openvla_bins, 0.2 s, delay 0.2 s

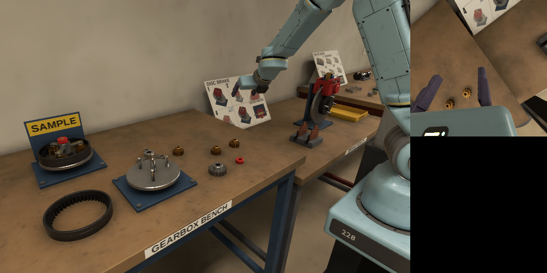R 184 -172 952, -18 38 91, 97 -10 24, 72. Base. Camera 431, 1 -91 -42

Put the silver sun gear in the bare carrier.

104 139 116 128 108 120 255 128 128 128
